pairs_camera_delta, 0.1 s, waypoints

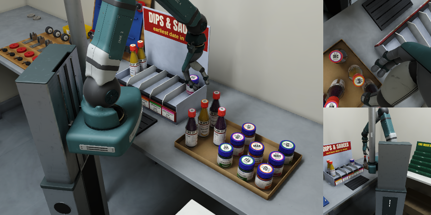R 150 -90 1348, 52 83 18, -63 23 74, 43, tips 15 18 124, 24 76 126, 6 76 125. Base. Camera 963, -3 -81 -58

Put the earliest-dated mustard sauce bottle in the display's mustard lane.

position x=+11 y=+20 z=-2 rotation rx=-0.5 ry=-1.7 rz=-0.3 grip=-1 thumb thumb_x=+0 thumb_y=+0 thumb_z=+0 index index_x=+0 index_y=+0 index_z=+0 middle middle_x=+0 middle_y=+0 middle_z=+0 | base forward=+0 left=+0 turn_left=+0.0
